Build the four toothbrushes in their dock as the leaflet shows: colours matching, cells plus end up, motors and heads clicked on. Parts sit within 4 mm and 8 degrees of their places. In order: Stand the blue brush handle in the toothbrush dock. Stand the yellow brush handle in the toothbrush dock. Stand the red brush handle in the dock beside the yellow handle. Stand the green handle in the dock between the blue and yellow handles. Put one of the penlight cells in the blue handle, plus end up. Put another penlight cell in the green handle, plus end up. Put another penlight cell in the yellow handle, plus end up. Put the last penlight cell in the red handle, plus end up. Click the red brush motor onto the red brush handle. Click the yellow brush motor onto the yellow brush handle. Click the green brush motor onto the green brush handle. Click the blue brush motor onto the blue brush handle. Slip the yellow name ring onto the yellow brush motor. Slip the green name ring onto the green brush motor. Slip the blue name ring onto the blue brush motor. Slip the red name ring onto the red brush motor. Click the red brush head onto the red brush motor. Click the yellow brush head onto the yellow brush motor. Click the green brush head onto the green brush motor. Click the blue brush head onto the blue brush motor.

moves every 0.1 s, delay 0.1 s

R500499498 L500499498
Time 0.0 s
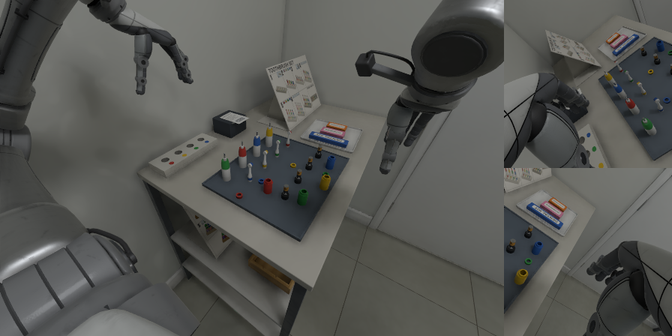C538 R564550333500600500561500579104t509490633i525612635m507613635r489613631e615506257 L446530375500600500439500421103t509510633i525388635m506387635r489387631e377543326 E538538

E510497
E534490
E567481
E600472
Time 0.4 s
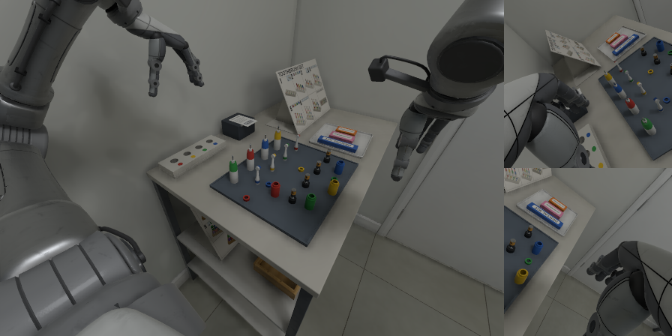C537 R571551328500600500567500575104t509490633i525612635m507613635r489613631e617507248 L457531378500600500433500426103t509510633i525388635m506387635r489387631e384543334 E542537

E622465
E630463
E620466
E594473
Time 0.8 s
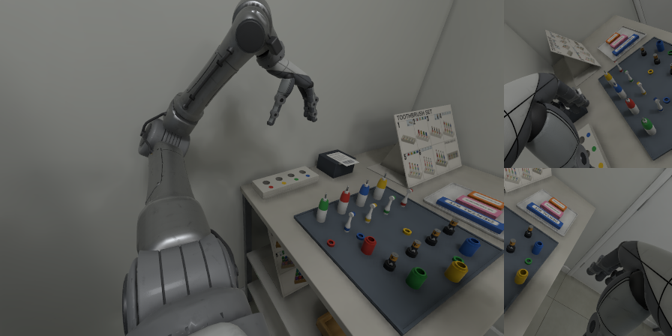C528 R613554271500600500596500527104t509490633i525612635m507613635r489613631e609510179 L544534375500600500404500473103t509510633i525388635m506387635r489387631e459547376 E574527

E558483
hold
hold
hold
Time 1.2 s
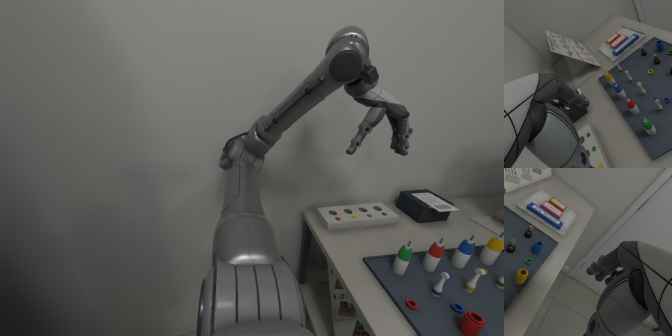C524 R620556247500600500600500508104t509490633i525612635m507613635r489613631e598512157 L572536362500600500400500492103t509510633i525388635m506387635r489387631e489548380 E586524

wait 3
E499500
E488501
E468504
E441507
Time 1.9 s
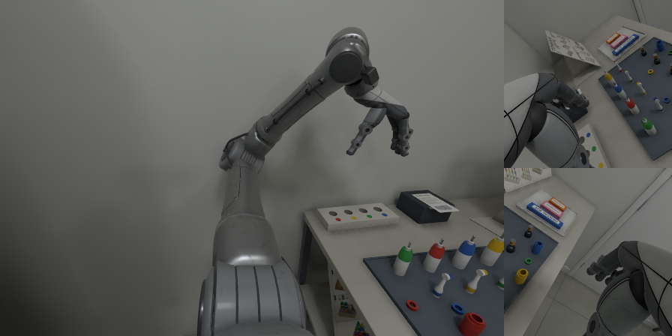C524 R619556251500600500599500512104t509490633i525612635m507613635r489613631e600512161 L566536365500600500401500488103t509510633i525388635m506387635r489387631e483548380 E583524

E413510
E387512
E364515
E346517
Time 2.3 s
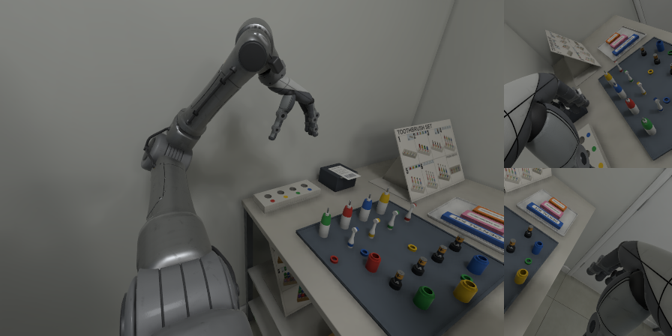C527 R602555292500600500589500545104t509490633i525612635m507613635r489613631e616511202 L514535381500600500411500455103t509510633i525388635m506387635r489387631e431547366 E563527

E333518
E326519
E326519
E331519
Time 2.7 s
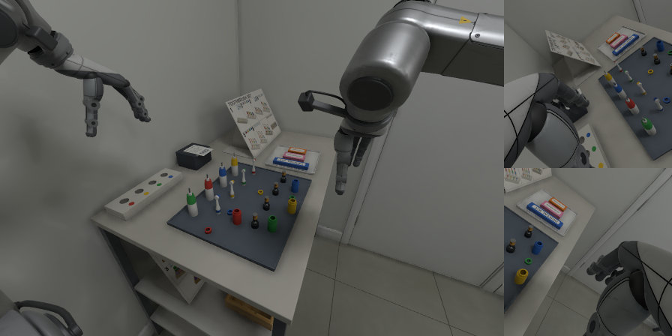C532 R522553349500600500529500596104t509490633i525612635m507613635r489613631e597509296 L397532346500600500471500404103t509510633i525388635m506387635r489387631e350545276 E517532

E343518
E360516
E382513
E408510
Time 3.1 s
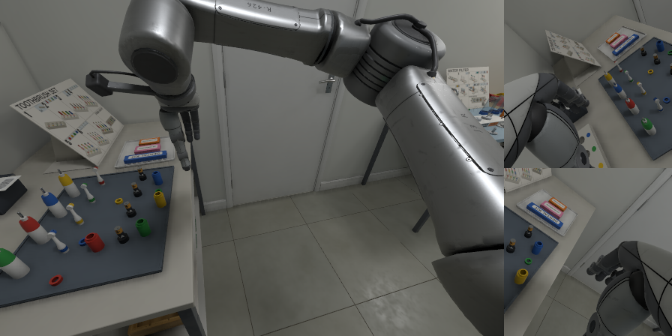C536 R445551341500600500467500594104t509490633i525612635m507613635r489613631e536507343 L345531264500600500533500406103t509510633i525388635m506387635r489387631e349544180 E481536

E437507
hold
hold
hold
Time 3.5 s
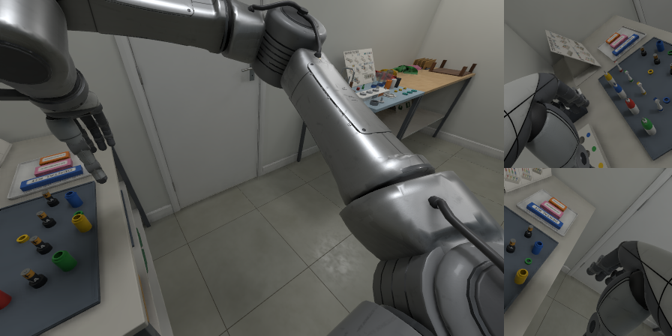C537 R422551327500600500447500585104t509490633i525612635m507613635r489613631e511507349 L341530232500600500553500415103t509510633i525388635m506387635r489387631e363543150 E468537

hold
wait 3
R501498500 L502497500
R501493500e499494500 L502492500e500493500
R502484500e499486500 L502484500e500485500
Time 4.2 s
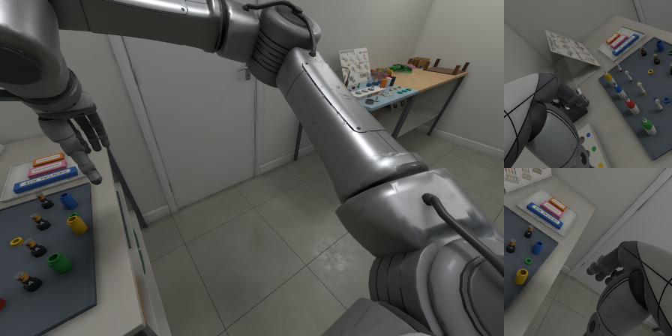C537 R421550327500600500447500585104t509490633i525612635m507613635r489613631e510506349 L341530231500600500553500415103t509510633i525388635m506387635r489387631e363542149 E468537

R502476499e499480500 L502476499e500478500
R502472499e499477499 L502472499e500474501
R502474500e499478499 L501474499e500475501
R502478500e499480500 L501478500e500479500
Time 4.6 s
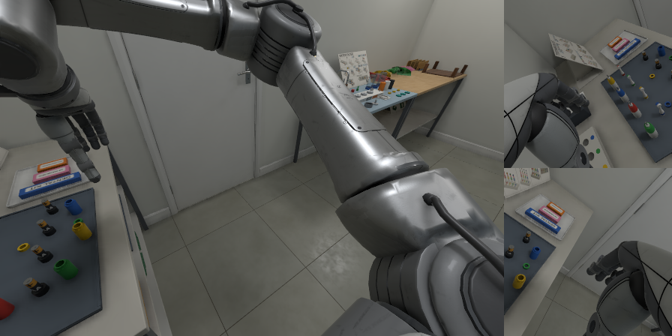C537 R421548327500600500447500585104t509490633i525612635m507613635r489613631e510504349 L341528231500600500553500415103t509510633i525388635m506387635r489387631e363540150 E468537

R501480500e498481500 L502480500e500480500
R501480500e498481500 L502480500e500480500
R502484499e498483501 L502484499e500484499
R502492499e498490501 L502491499e500491499
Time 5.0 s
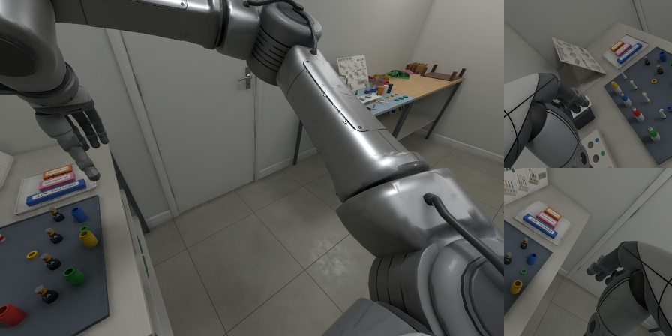C537 R421549327500600500447500585104t509490633i525612635m507613635r489613631e510505349 L341529231500600500553500415103t509510633i525388635m506387635r489387631e363541150 E468537

hold
hold
hold
hold
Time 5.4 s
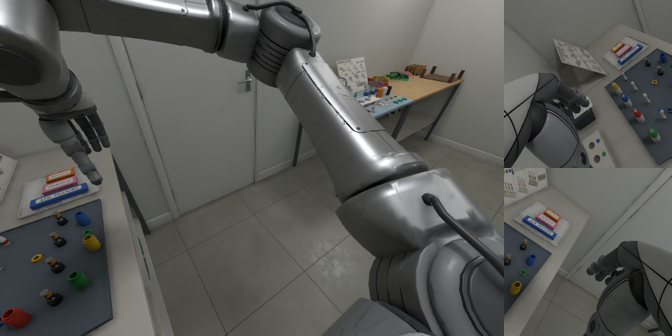C537 R421551327500600500447500585104t509490633i525612635m507613635r489613631e510507349 L341530231500600500553500415103t509510633i525388635m506387635r489387631e363543149 E468537

hold
R503499499499501501500
R504502499495502502500
R506505498490504504500e510505506
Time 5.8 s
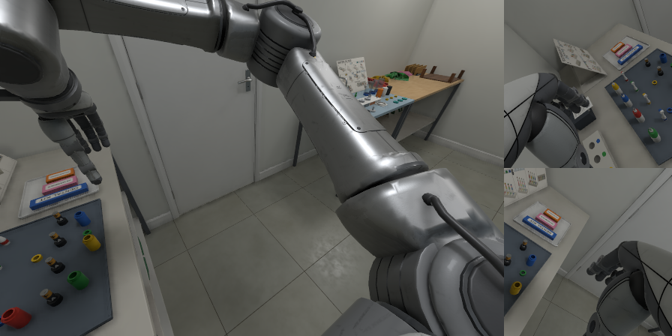C537 R421550327500600499447500585104t509490633i525612635m507613635r489613631e511507349 L341530231500600500553500415103t509510633i525388635m506387635r489387631e363543149 E468537

R509506496484507506500e517505508
R512507493478510508500e524508511
R515506492471514510500e530512513
R516502491465519511500e537515514
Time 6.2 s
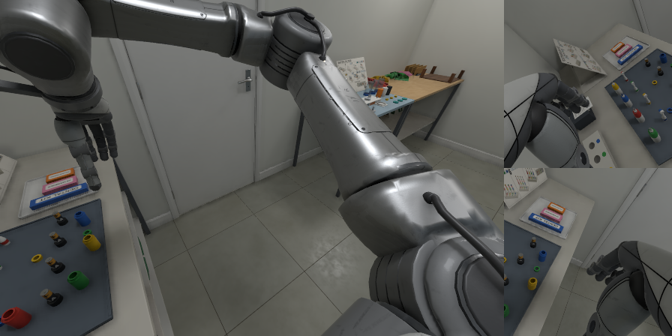C537 R424553324491597478455516588104t509490633i525612635m507613635r489613631e518509353 L341530231500600500553500415103t509510633i525388635m506387635r489387631e363543149 E468537

R517497492459524512500e543517513
R517490495454529512500e549519512
R518481501448534511500e555520509
R519473511443540510500e560521505
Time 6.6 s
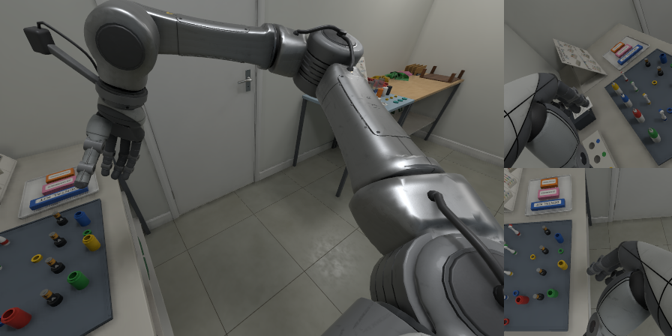C537 R429550319455561434482566573104t509490633i525612635m507613635r489613631e542517358 L341530231500600500553500415103t509510633i525388635m506387635r489387631e363543149 E468537

R520468525439544508500e563520500
R522465542434548507500e566519494
R526466561431551506500e567517488
R535473577428553505500e566516482
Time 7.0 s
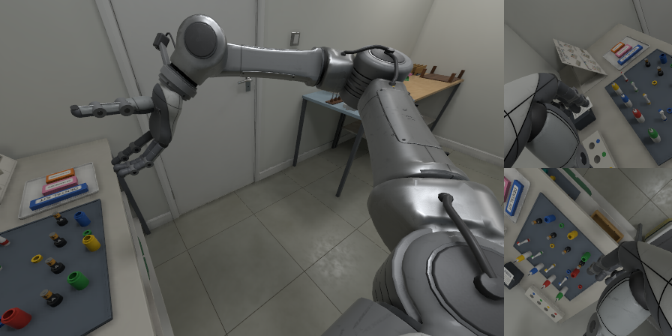C537 R434536329414504448499600509104t509490633i525612635m507613635r489613631e562522357 L341530231500600500553500415103t509510633i525388635m506387635r489387631e363543149 E468537

R546484590427554506500e565513476
R559499598427555507500e562508470
R573514598428555508500e559504465
R585528592430555510500e553500462
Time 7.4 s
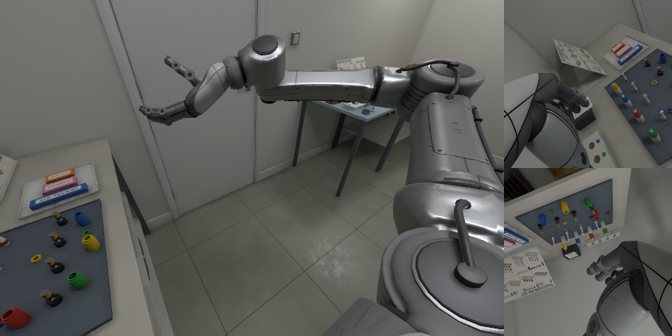C537 R455530375412492547455548425104t509490633i525612635m506613635r489613631e596526343 L341530231500600500553500415103t509510633i525388635m506387635r489387631e363543149 E468537

R596539581434555512500
R603547565440555513500
R605550546446554514500
R603550529452552514500
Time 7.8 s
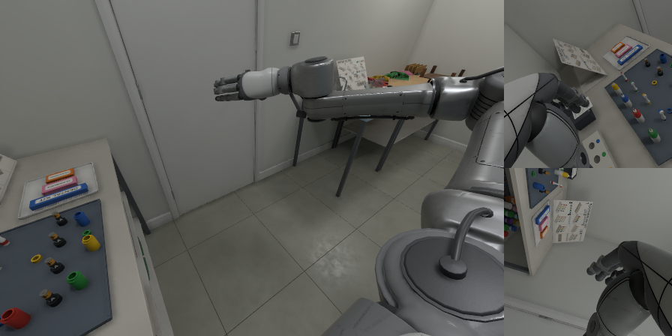C537 R498549409465549580406478473104t509490633i525612635m506613635r489613631e613523326 L340530231500600500553500415103t509510633i525388635m506387635r489387631e363543149 E468537

R598547514459548512500
R589543502465544511500
R576536493472539509500
R563529489478533507500
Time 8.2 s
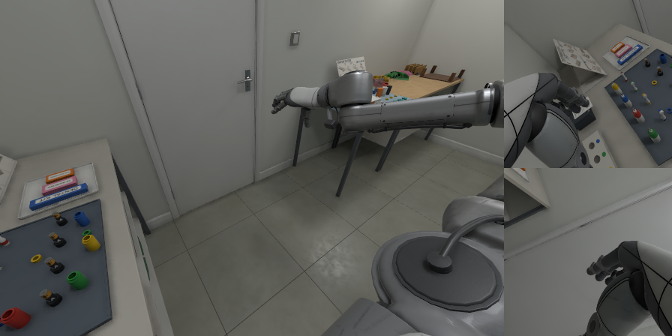C537 R534568413496583555417466545104t509490633i525612635m506613635r489613631e619518315 L340530231500600500553500415103t509510633i525388635m506387635r489387631e362543149 E468537

R549521488483526505500
R534515489488519503500
R519508493493511501500
R508502497
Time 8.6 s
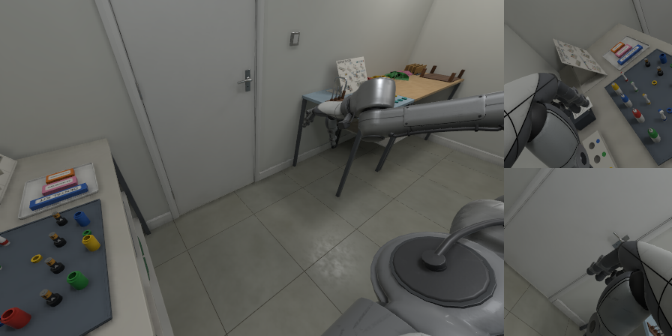C537 R557579408505595530446477581104t509490633i525612635m506613635r489613631e623514306 L340530231500600500553500415103t509510633i525388635m506387635r489387631e362543149 E468537

hold
hold
hold
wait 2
R501499498
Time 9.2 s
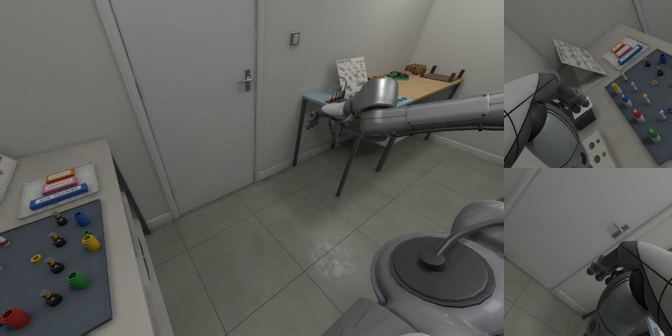C537 R558579407506596528448479583104t509490633i525612635m506613635r489613631e623514306 L340530231500600500553500415103t509510633i525388635m506387635r489387631e362543149 E468537

hold
hold
hold
B500499504
B499498514
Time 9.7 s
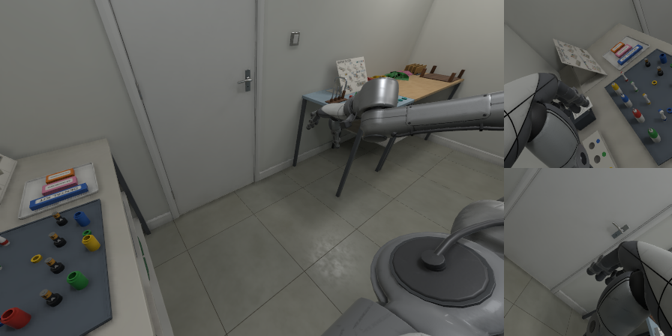C537 R558579407506596529448479583104t509490633i525612635m506613635r489613631e623514305 L340530231500600500553500415103t509510633i525388635m506387635r489387631e362543150 E468537

B499496528
B499494542
B498492555
B498490565
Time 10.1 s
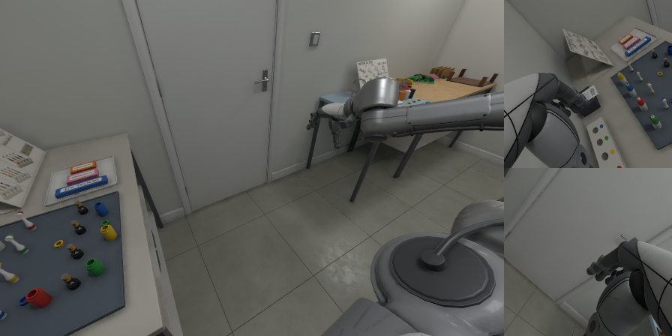C537 R558579407506596529448479582104t509490633i525612635m506613635r489613631e624514303 L340530231500600500553500415103t509510633i525388635m506387635r489387631e361543152 E468537

B498489571
B498489573
B498490572
B498490569
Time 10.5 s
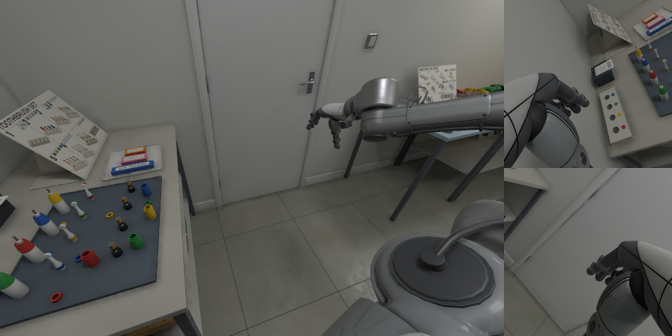C537 R558579407506596528448479583104t509490633i525612635m506613635r489613631e624514302 L340530231500600500553500415103t509510633i525388635m506387635r489387631e360543153 E468537

B498491561
B498493550
R501499499 B499495536
B499497522
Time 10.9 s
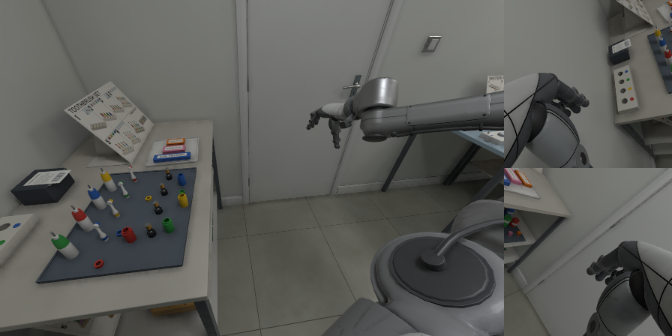C537 R558579407506596528448479583104t509490633i525612635m506613635r489613631e624514304 L340530231500600500553500415103t509510633i525388635m506387635r489387631e361543151 E468537

hold
B500499502
B500499502
B500499504
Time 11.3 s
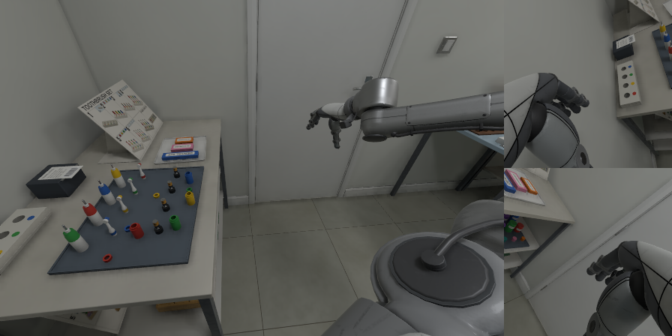C537 R558579407506596528448479583104t509490633i525612635m506613635r489613631e623514305 L340530231500600500553500415103t509510633i525388635m506387635r489387631e363543149 E468537

B500500505
B500499507
B500499508
B500498510
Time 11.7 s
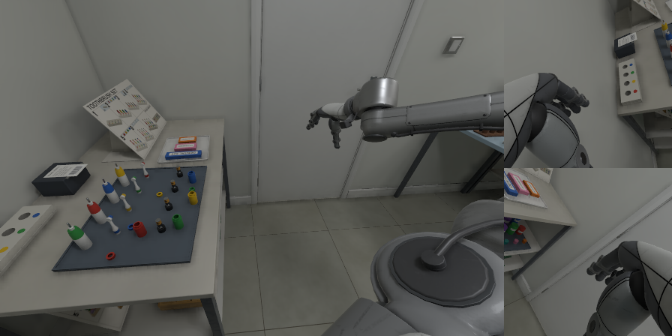C537 R558579407506596529448479583104t509490633i525612635m506613635r489613631e623514305 L340530231500600500553500415103t509510633i525388635m506387635r489387631e363543149 E468537

B499498511
B499498512
B500498513
B500498515
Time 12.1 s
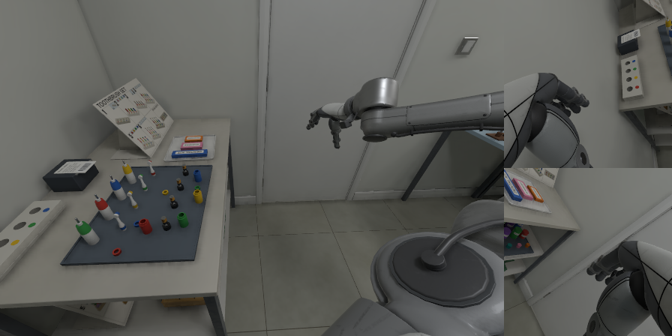C537 R558579407506596529448479582104t509490633i525612635m506613635r489613631e623514305 L340530231500600500553500415103t509510633i525388635m506387635r489387631e362543150 E468537

B499498516
B499498516
B499498517
B500497517
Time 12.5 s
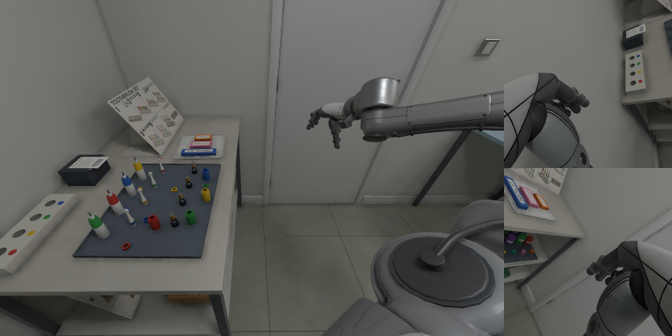C537 R558579407506596529448479583104t509490633i525612635m506613635r489613631e623514305 L340530231500600500553500415103t509510633i525388635m506387635r489387631e362543149 E468537

B500497518
B499497518
B499498518
B499498518
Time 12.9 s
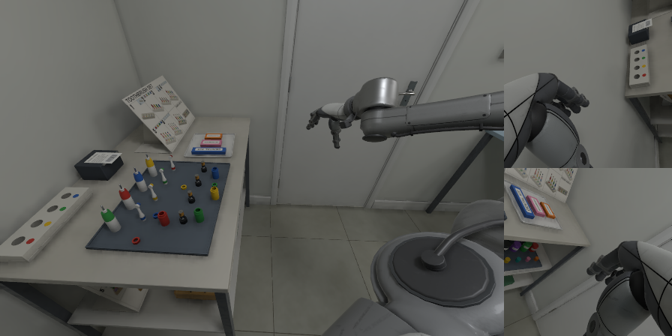C537 R558579407506596528448479583104t509490633i525612635m506613635r489613631e623514305 L340530231500600500553500415103t509510633i525388635m506387635r489387631e362543149 E468537

B499497518
B499497517
B500498517
B500498516
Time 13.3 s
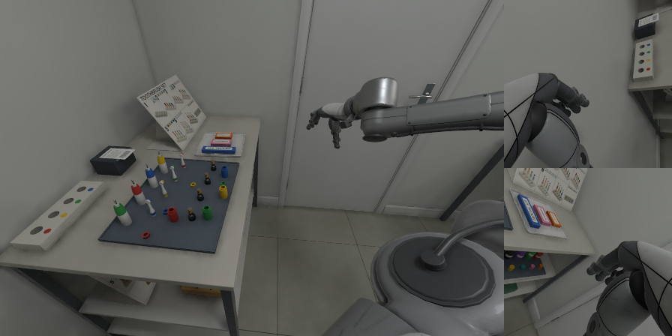C537 R558579407506596528448479583104t509490633i525612635m506613635r489613631e622514305 L340530231500600500553500415103t509510633i525388635m506387635r489387631e362543149 E468537

B500497516
B499498515
B499498514
B499498512
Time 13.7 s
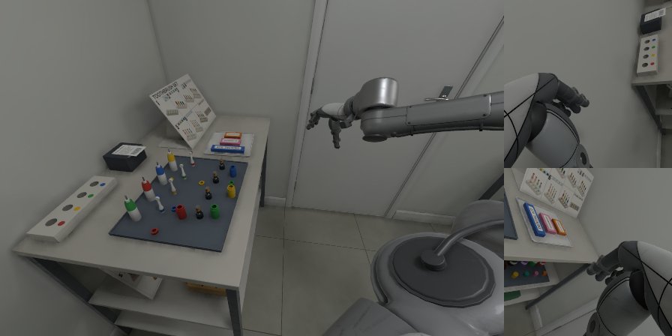C537 R558579407506596528448479583104t509490633i525612635m506613635r489613631e623514305 L340530231500600500553500415103t509510633i525388635m506387635r489387631e362543150 E468537

B500498511
B500499511
B500499510
B500499508
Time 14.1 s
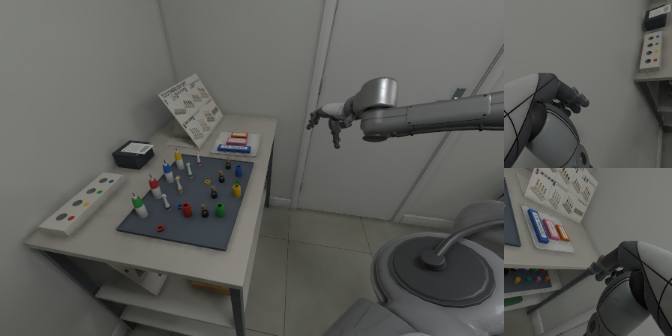C537 R558579407506596528448479583104t509490633i525612635m506613635r489613631e623514305 L340530231500600500553500415103t509510633i525388635m506387635r489387631e363543149 E468537

B500499506
B499499504
B499499503
hold
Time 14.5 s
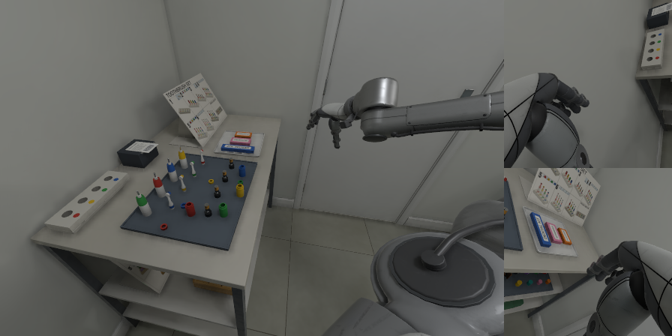C537 R558579407506596528448479583104t509490633i525612635m506613635r489613631e623514305 L340530231500600500553500415103t509510633i525388635m506387635r489387631e362543149 E468537

hold
hold
hold
hold
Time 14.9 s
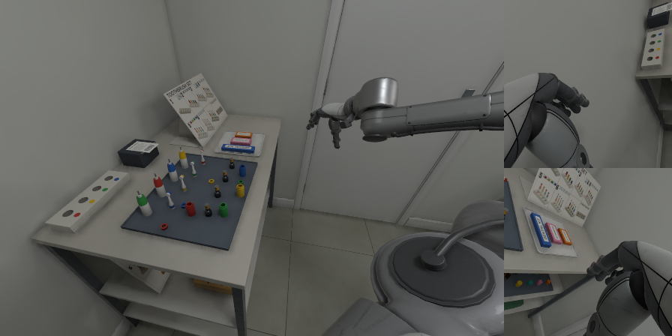C537 R558579407506596529448479583104t509490633i525612635m506613635r489613631e623514305 L340530231500600500553500415103t509510633i525388635m506387635r489387631e363543149 E468537

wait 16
E512500
E539500
E572500
E600500
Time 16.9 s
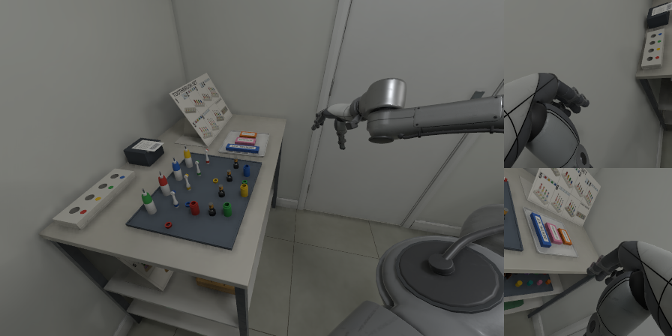C537 R567579404507596528452479585104t509490633i525612635m506613635r489613631e626514299 L341530238500600500549500413103t509510633i525388635m506387635r489387631e359543156 E471537

E611500
E603500
E575500
hold
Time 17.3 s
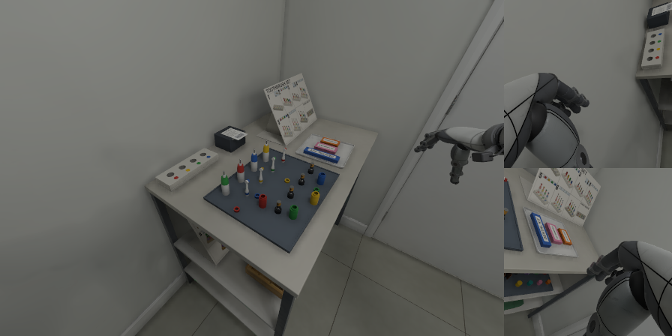C537 R634579358519596522492479597104t509490633i525612635m506613635r489613631e644514238 L360530303500600500508500400103t509510633i525388635m506387635r489387631e341543220 E495537

hold
hold
hold
hold
